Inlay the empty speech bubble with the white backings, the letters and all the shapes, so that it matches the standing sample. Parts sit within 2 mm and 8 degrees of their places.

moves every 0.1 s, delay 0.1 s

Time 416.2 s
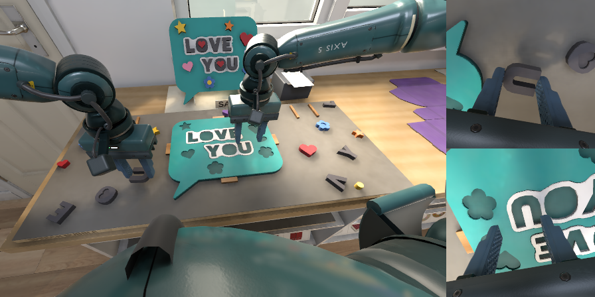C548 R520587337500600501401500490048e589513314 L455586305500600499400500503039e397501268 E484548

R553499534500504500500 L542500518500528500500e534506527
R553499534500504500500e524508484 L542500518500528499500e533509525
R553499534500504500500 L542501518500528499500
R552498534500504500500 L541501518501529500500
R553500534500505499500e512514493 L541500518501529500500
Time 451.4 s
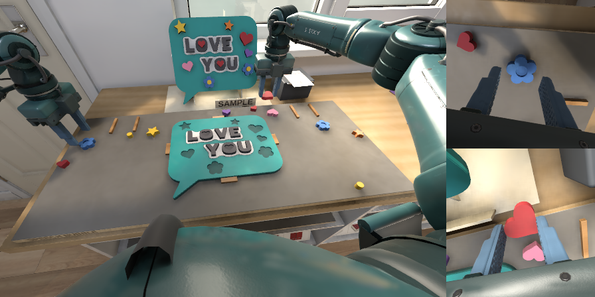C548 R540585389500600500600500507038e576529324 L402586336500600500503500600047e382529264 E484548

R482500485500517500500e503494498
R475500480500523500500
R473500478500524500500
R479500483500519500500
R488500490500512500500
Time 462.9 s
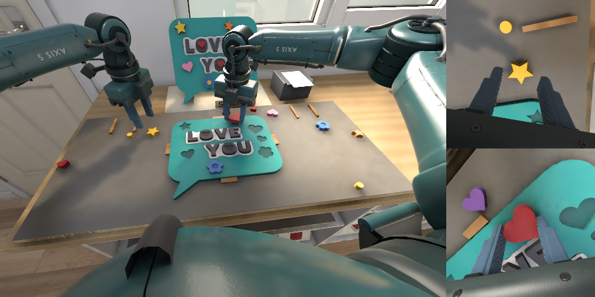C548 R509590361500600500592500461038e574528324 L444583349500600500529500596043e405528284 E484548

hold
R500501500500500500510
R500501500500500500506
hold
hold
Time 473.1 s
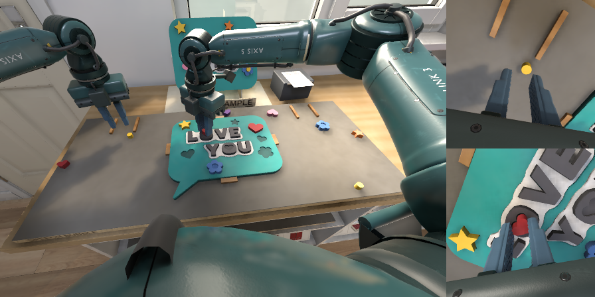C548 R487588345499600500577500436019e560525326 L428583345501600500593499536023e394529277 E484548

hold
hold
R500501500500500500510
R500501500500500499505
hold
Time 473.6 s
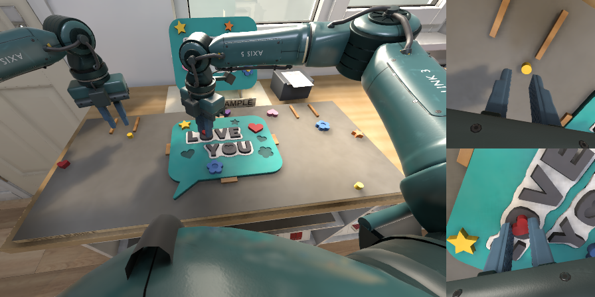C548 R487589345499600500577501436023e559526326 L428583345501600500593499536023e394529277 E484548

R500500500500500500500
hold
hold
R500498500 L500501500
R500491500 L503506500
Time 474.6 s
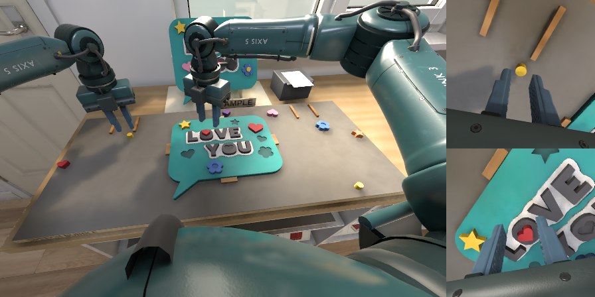C548 R491583353500600500588500453037e561524326 L430586345501600500593499536023e395530278 E484548

R527500549500459500500
R523501543501464500500 L500500500
R515503531501474500500
R509507518501484500500
R504506508
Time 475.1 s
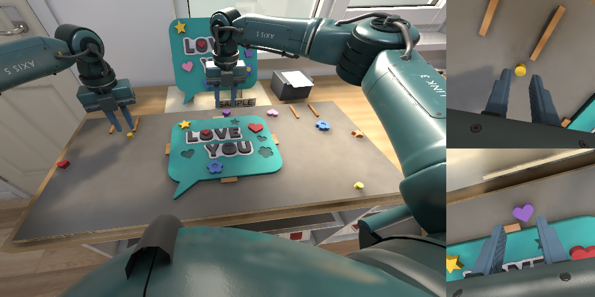C548 R503584374500600500599500512037e561528327 L430586345501600500593499536023e395530278 E484548

R501503503501498500500
R500500500
hold
R500501500
R500510500
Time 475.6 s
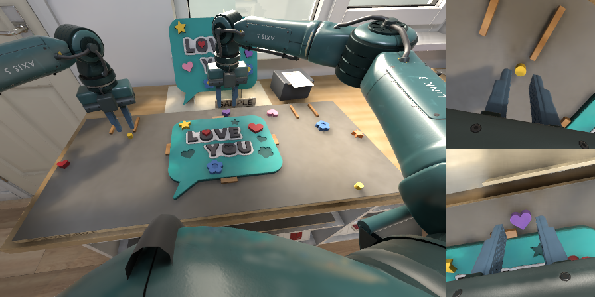C548 R504585375500600501599500515037e561529327 L430586345501600500593499536023e395530278 E484548

R500520500
R500520500
R499511500
hold
R500501500
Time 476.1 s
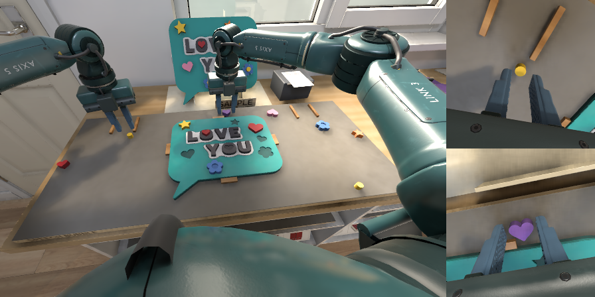C548 R504592375500600501599500515037e561533327 L430586345501600500593499536023e395530278 E484548

R500500500500500500485
hold
hold
hold
R500499500
R500492500500500500493
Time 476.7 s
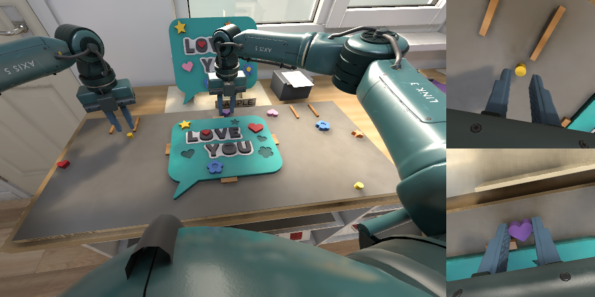C548 R504592375500600501599500515028e561533327 L430586345501600500593499536023e395530278 E484548

R501484499500500500504
R508480491500503500500e511486498
R516482481499508500500
R525488469499513500500
R531495460499517500500
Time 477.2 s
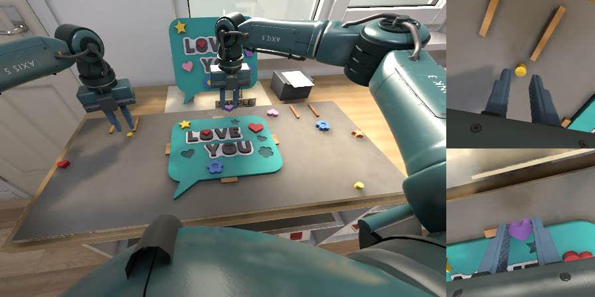C548 R507585371500600501599500510027e567528326 L430586345501600500593499536023e395531278 E484548

R535499456500519500500
R536501456500519500500
R532502460499517499500
R527504466499514499500
R518507476499510500500
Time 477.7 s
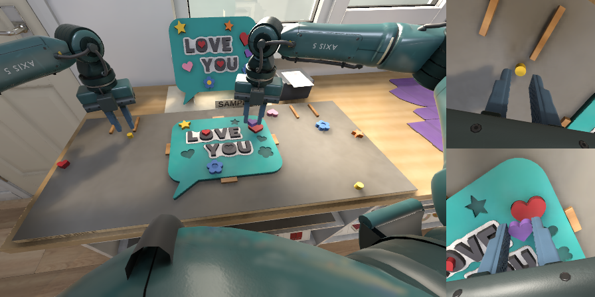C548 R524584350500600501598500479027e591527317 L430586345501600500593499536023e395531278 E484548

R511510486499506500500
R505508494
hold
hold
hold
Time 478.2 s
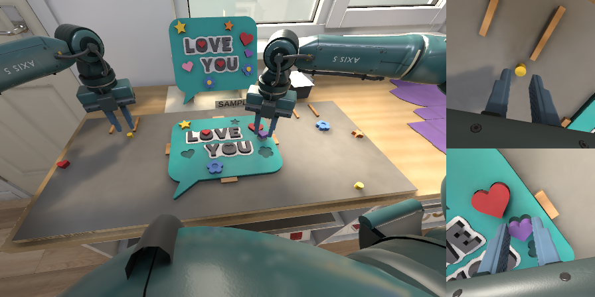C548 R529587342500600500595500469027e597529313 L430586345501600500593499536023e395530278 E484548

R500504500500501500500e500499500
R500507500e500499500
R500508500
R500506500
R500505500
R500504500
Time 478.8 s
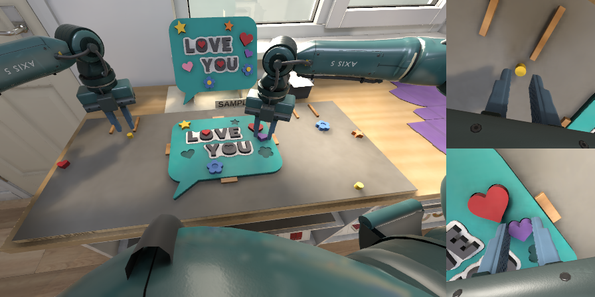C548 R529590343500600500595500468027e597529313 L430586345501600500593499536023e395531278 E484548

hold
hold
R500501500500500500510
R500501500500500500506
R500501500
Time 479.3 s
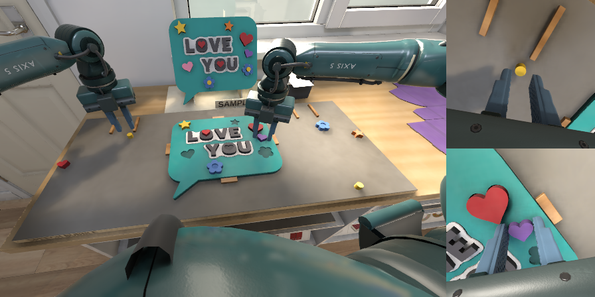C548 R529591343500600501595500468035e597529313 L430586345501600500593499536023e395531278 E484548

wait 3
R500499500
R500491500
R502484501500500500514
R512485504
R525490507
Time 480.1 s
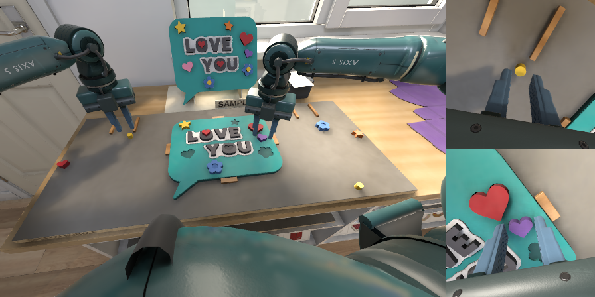C548 R529588343500600501595500468034e598528313 L430586345501600500593499536023e395531278 E484548

R539495511
R548498514
R553500516
R554501516
R554500516e519502478
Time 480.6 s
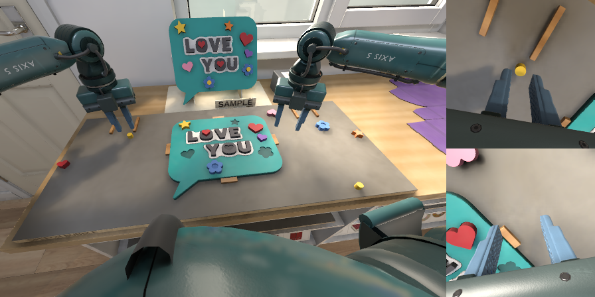C548 R550585348500600501595500468047e609531303 L430586345501600500593499536023e395531278 E484548

R552500515
R547500514
R539500511 L500500500
R527500508
R516500505
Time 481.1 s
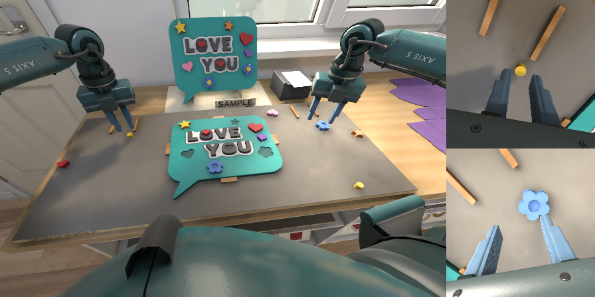C548 R576585355500600500595500468047e617533293 L430586345501600500593499536023e395530278 E484548

hold
R502500501
hold
hold
R499512500
R499522500
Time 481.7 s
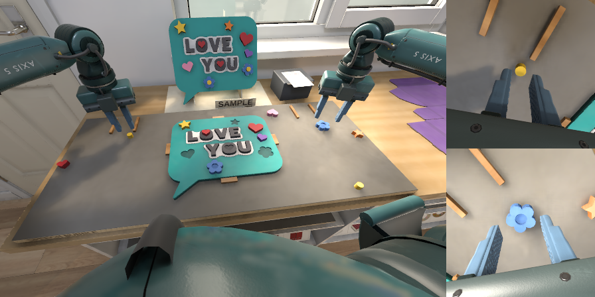C548 R580585357500600500595500468047e618533293 L430586345501600500593499536023e395530278 E484548

R500520499
R500510500500500500485
hold
hold
hold
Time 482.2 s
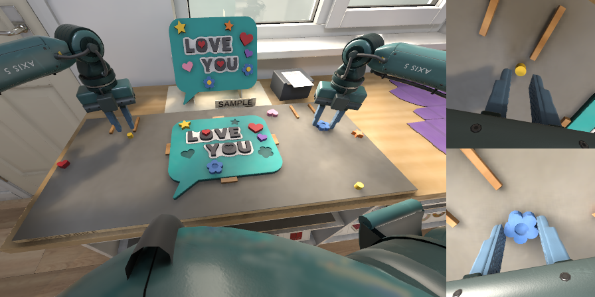C548 R580592357501600500595499468039e618535293 L430586345501600500593499536023e395531278 E484548

R500499500
R500491500500500500492
R498483499500501500500
R488479493500505500500
R476482486500511500500
R462488479500517500500
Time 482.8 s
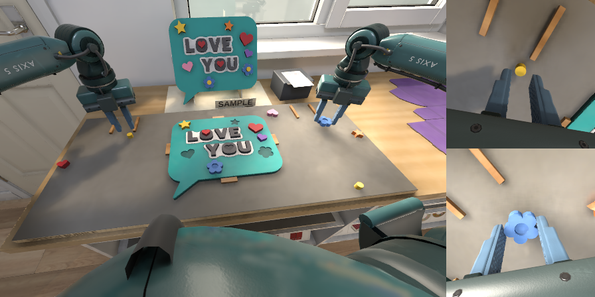C548 R578587355500600500594500465038e618534293 L430586345501600500593499536023e395530278 E484548

R452496473500521500500
R447500470500523500500e490492513
R446501470500524501500
R446500470500525501500
R448501470499524501500
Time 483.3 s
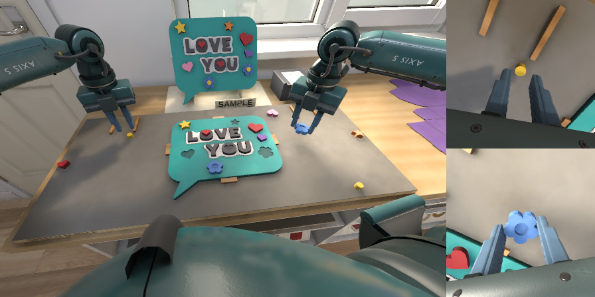C548 R553584342501600501575500434038e614531298 L430586345501600500593499536023e395531278 E484548

R454502474500521501500
R461505478500518500500e478492520
R473509485500513500500
R484511491499508501500
R494508496
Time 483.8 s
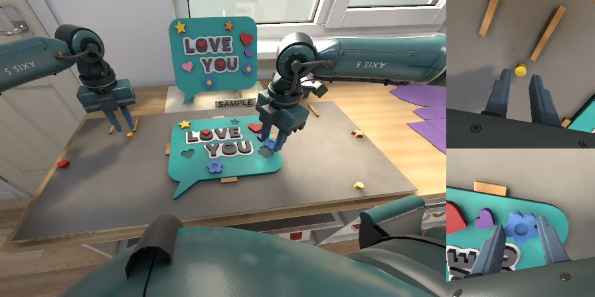C548 R531586330501600501548501412038e602527309 L430586345501600500593499536023e395531278 E484548

R499503499500501500500
hold
hold
R500502500 L500508500
R500505500 L500515500500501500500
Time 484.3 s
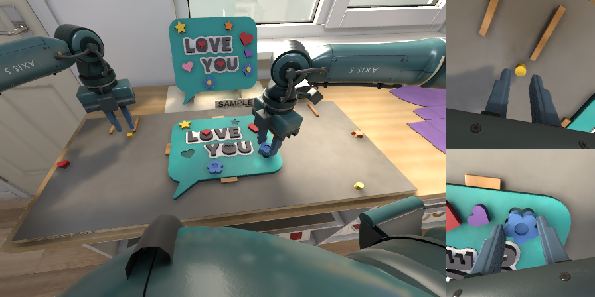C548 R529588329500600501545500411038e601528310 L430586345501600500593499536023e395530278 E484548

R500507500 L500517500
R500506500 L500513500
R500505500 L501508500
R500504500 L501505500
hold
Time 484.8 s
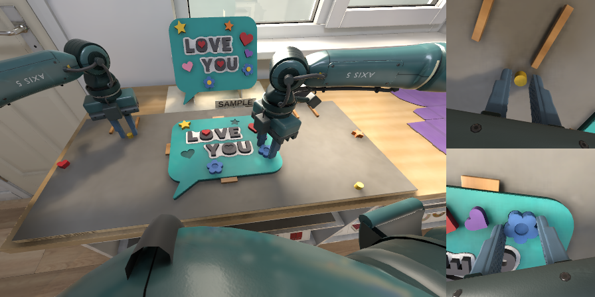C548 R529590329500600501545500411038e601529310 L430593345501600500594499535023e395534279 E484548

hold
hold
R500501500500500500510 L500500500500500500486
R500501500500500500505
hold
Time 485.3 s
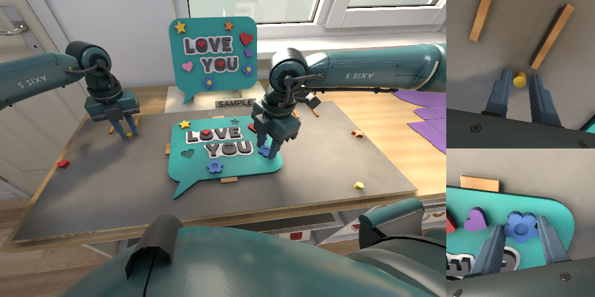C548 R529591329500600501545500411044e601529310 L430593345501600500594499535020e395534279 E484548

hold
R500496500 L499495500
R500487500 L499487500500500500495
R508483502 L507480497500499500500
R522487506 L519477491
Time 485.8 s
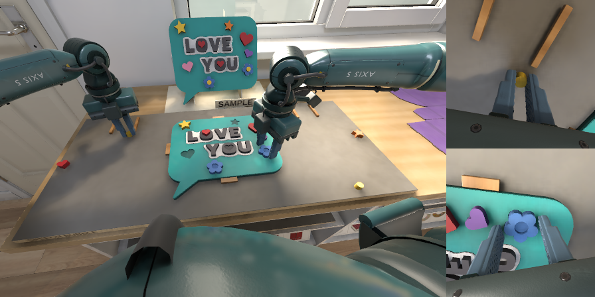C548 R529589329500600501545500411043e601528310 L430591345501600500594499535013e395533278 E484548

R539494510500500500493 L535481484500499500500
R552497513 L547490478500498500500
R561499515500499500500 L554497475500497500500
R564500516 L556500474499497500500e517494511
R564501516 L557501474499497500500e522492513
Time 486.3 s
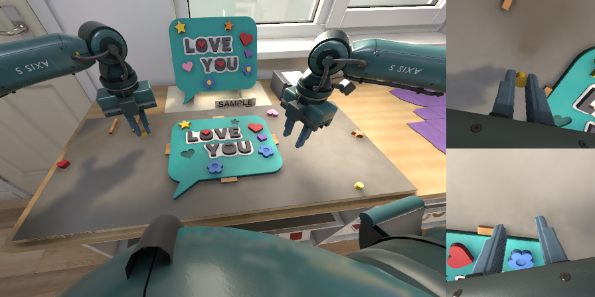C548 R551585334500600501546501411036e615532296 L449584336500600500592500538013e398529280 E484548

R564500516 L557501473500497500500e524496514
R564500516500499500500 L556500474500497499500e528497515
R563500516 L556500474500497499500
R559500515500499499500 L552500476500497500500
R552500513 L546501478500498500500
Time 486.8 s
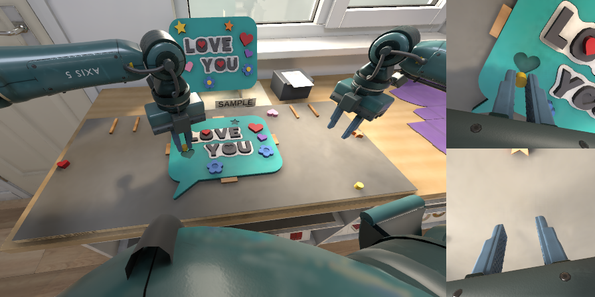C548 R585585342499600500547500411036e625537279 L479584322500600500590500543013e412526288 E484548

R540500510 L535504483499498499500
R525500507 L522509490
R512500504 L511509495
hold
R501500500 L500501500
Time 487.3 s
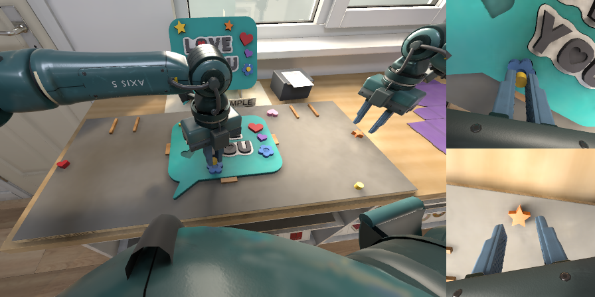C548 R603585346500600500547500412036e626538276 L495586314500600499589500546013e423526292 E484548

hold
hold
R499507500500499500500 L500503500
R499514501 L499505500
R500516500 L499506500
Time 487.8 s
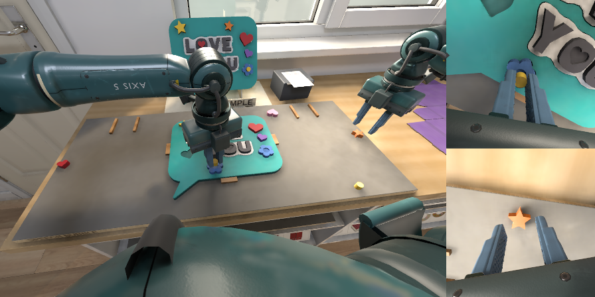C548 R603587346500600500548500412036e626538276 L495588314501600499589500546013e423527292 E484548

R500513500 L500506500
R500509500 L501505500
R500505500 L501504500
R500502500 L500503500
hold
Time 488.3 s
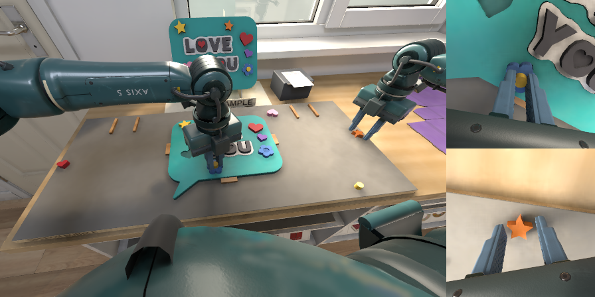C548 R604592346500600500548500412036e626538276 L495590315501600499589500546013e423528292 E484548

hold
R500500500500500500485 L500501500500500500510
L500501500500500500506
hold
hold
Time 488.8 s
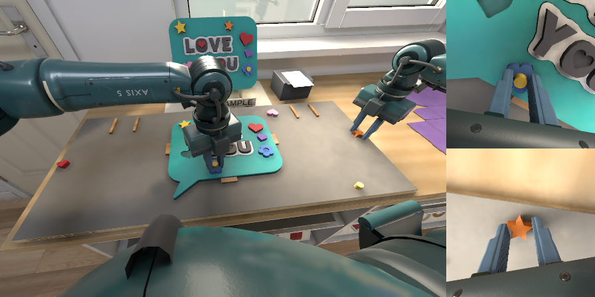C548 R604592346501600500548500412028e626538276 L495590315501600499589500546019e423528292 E484548

hold
R500500500500500500493
R500496500500500500504 L500496500
R500487500 L500487500
R493481501 L492482500500498500509
R480480503 L479484501500495500500
R464484505 L462490502500491500500
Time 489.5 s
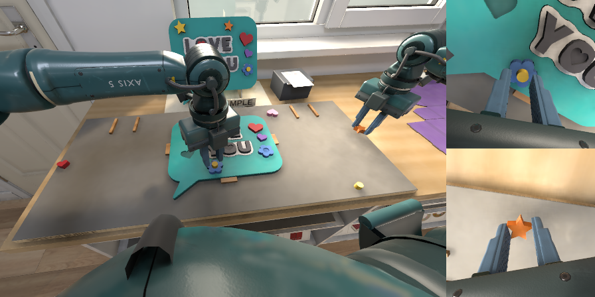C548 R601587347500600500548500412027e626538276 L492585315501600499588500548028e422526292 E484548

R451492507 L448495502500488500500
R443498508500499500500e485489529 L440499502500485500500
R441501508e482485531 L438500502500485500500
R441500508e479487533 L438500502500485500500
R441500508e475491535 L438500502500485501500
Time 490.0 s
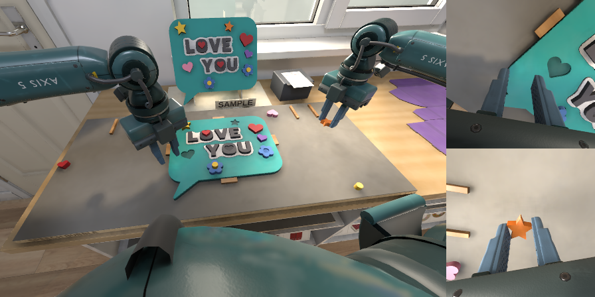C548 R575584351501600500548500413027e620533290 L464583316501600500574499567028e400525281 E484548

R441500508500499501500e472492535 L438500502499484501500
R441501508e468490534 L438500502499485501500
R442501508500499500500 L437501502500485500500
R442500508 L437500503500485500500
R441499508501499501500 L438500503500485501500e479501468
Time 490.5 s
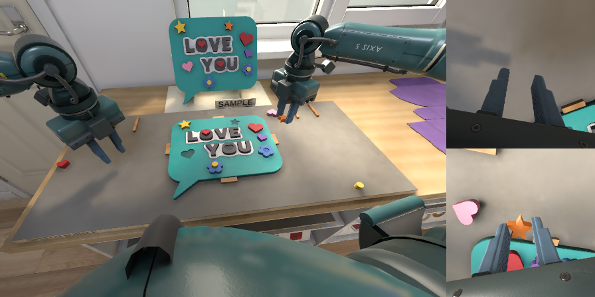C548 R543584355501600500550499413027e604528308 L431583317501600500553500585028e381527263 E484548

R441500509 L439500502500485501500e484499472
R445501508 L443500502500485500500
R452503507500499500500 L449500502500487500500
R464507505 L462503501500491501500
R477510503 L476508501500494501500
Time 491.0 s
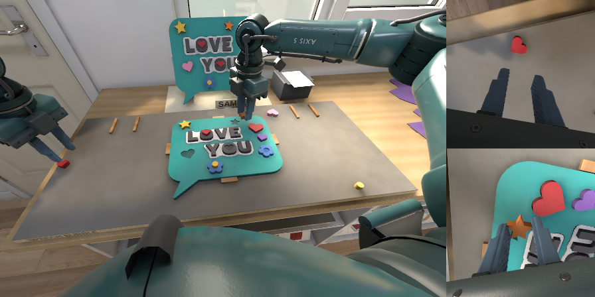C548 R515584360501600500551500414027e581526321 L402583318501600500530500596028e373528249 E484548

R489509502 L488510500
R497505501 L495506500
hold
R500500500
hold
R500501500
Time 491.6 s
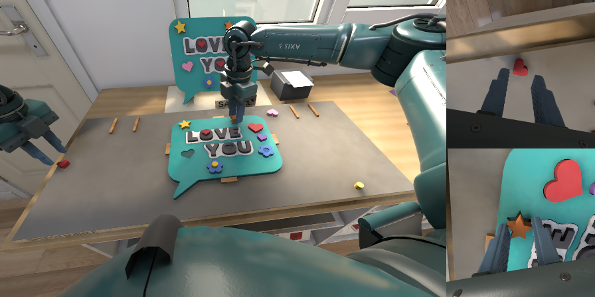C548 R511587360500600500551500414027e575528324 L397586318500600500526500597028e372530247 E484548

R501503500
R501506500
R500507501
R500506500
R500505500
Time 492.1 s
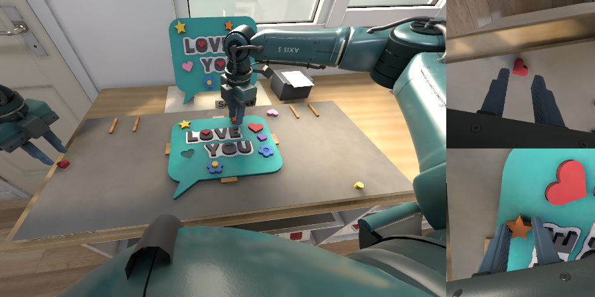C548 R511590361500600500551500414027e575529324 L397586318500600500526500597028e372530247 E484548

hold
R500501500
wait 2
R500501500500500500510
R500501500500500500505
hold
